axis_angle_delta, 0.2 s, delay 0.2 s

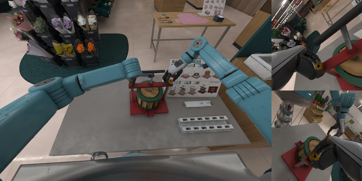R 514 -237 248, 0 0 -100, -23 97 0, 27, tips 14 26 124, 24 68 125, 7 68 126. L 511 0 248, 0 0 -100, -98 -18 0, 26, tips 16 -25 124, 24 -66 125, 7 -67 124. Base. Head -3 53. Camera 112 -4 696, 60 -3 -80, -5 -100 0

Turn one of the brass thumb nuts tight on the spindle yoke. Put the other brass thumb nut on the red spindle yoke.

right position: 0.0 -0.1 -0.1; rotation: -0.01 0.00 -1.00 43.2; gripper: 2.4; thumb: 0.1 0.2 0.0; index: 0.0 -0.1 0.0; middle: 0.0 -0.2 0.0
left position: 0.1 -0.1 -0.1; rotation: 0.00 0.00 -1.00 40.2; gripper: 1.1; thumb: 0.1 -1.2 -0.3; index: 0.0 0.5 -0.1; middle: 0.0 0.4 -0.1
base: 0.0 0.0 0.0
